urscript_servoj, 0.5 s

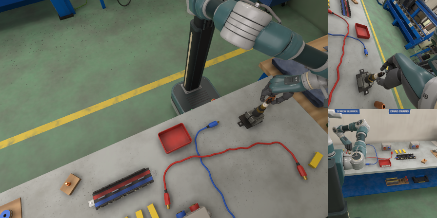R joints 111 13 -121 77 -59 109 7, 517 -79 1004, 0 -1 -100, -68 -73 1, 12, tips 15 28 124, 16 67 125, 7 44 74, -10 40 66, -21 39 60. Torso joints 681. Base. Camera 667 -576 1608, -43 16 -89, 41 91 -3
servoj([1.9440, 0.2235, -2.1155, 1.3393, -1.0263, 1.8948, 0.1170])
rq_move(222)
set_thumb([0.015, 0.028, 0.124])
set_index([0.016, 0.067, 0.125])
set_middle([0.007, 0.044, 0.074])
set_ring([-0.010, 0.040, 0.066])
set_little([-0.021, 0.039, 0.060])
set_torso([0.681])
set_base([0.000, 0.000, 0.0000])

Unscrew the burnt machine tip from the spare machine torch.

servoj([1.9126, 0.3785, -2.1350, 1.2243, -0.5871, 1.6775, 0.9351])
set_thumb([0.014, 0.028, 0.125])
set_index([0.015, 0.067, 0.125])
set_ring([-0.010, 0.040, 0.065])
set_little([-0.021, 0.039, 0.059])
set_base([0.000, 0.000, -0.0002])
